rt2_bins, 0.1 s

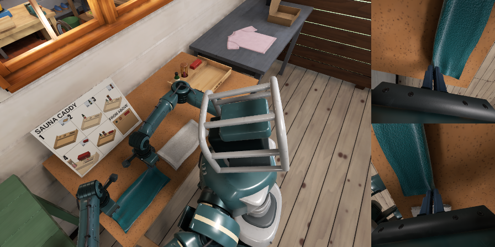R 388 49 58, -1 0 -100, 98 -19 -1, 5. L 433 274 55, 0 0 -100, -98 20 0, 5. Base. Camera 31 331 883, 29 -54 -79, -91 -41 -5

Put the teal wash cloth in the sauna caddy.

0 128 128 129 128 128 128 245 128 128 128 128 128 128 255 128 128 128
